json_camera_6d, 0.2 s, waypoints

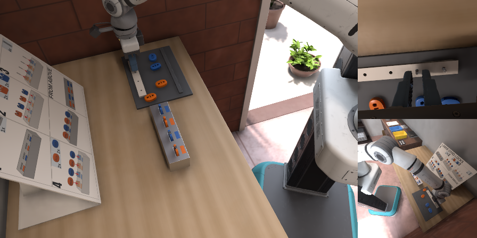R -147 -175 946, 5 63 78, -30 -73 61, 14. Base. Camera 664, -5 -63 -78
{"arm": {"position": [-0.147, -0.175, 0.946], "rotation": [-0.952, 0.265, -0.154, -0.303, -0.733, 0.610], "gripper": 0.014}, "base": [0.000, 0.000, 0.000]}

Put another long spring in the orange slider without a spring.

{"arm": {"position": [-0.146, -0.169, 0.952], "rotation": [-0.952, 0.265, -0.153, -0.303, -0.732, 0.610], "gripper": 0.014}, "base": [0.000, 0.000, 0.000]}
